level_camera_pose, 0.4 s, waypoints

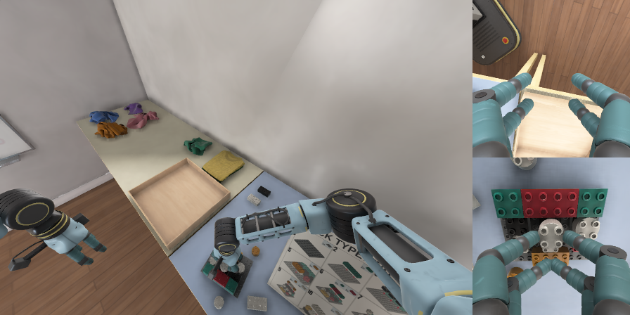R -30 673 195, -2 100 1, -87 -3 49, 24, tips 19 -20 130, 19 20 130, -19 5 126, -19 -5 126. L -426 519 179, 1 100 0, -86 0 50, 46, tips 18 31 131, 19 -31 131, -19 -31 131, -19 31 131. Base. Camera 738, 0 67 74, 100 0 0
R492668299498600501413497549024t500500500i500500500m500500500r500500500 L394630295501600500414500550046t500500500i500500500m500500500r500500500 B500500500

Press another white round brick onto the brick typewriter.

R492672298498600501412498548010t499530485i499455468m500471477r500530477 L393630295501600500414500550046
